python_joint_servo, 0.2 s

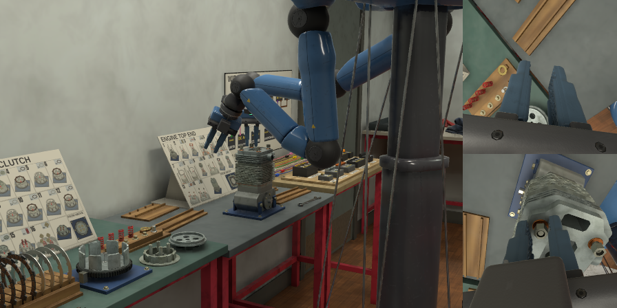R joints -34 53 44 0 -96 58, 601 138 1030, 0 0 -100, -40 -92 0, 21. L joints 31 -14 143 0 -98 126, 364 390 1066, 44 27 -85, -28 -86 -42, 22. Torso joints 782. Base. Camera -1344 1064 1349, 90 -39 -17, -40 -92 0
right.servo_j([-0.596, 0.917, 0.766, 0.004, -1.683, 1.010])
right.gripper.move(0.021)
left.servo_j([0.549, -0.249, 2.501, -0.001, -1.704, 2.205])
left.gripper.move(0.022)
torso.move(0.782)
base.move(0.000, 0.000, 0.000)

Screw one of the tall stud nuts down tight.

right.servo_j([-0.596, 0.920, 0.761, 0.003, -1.684, 0.513])
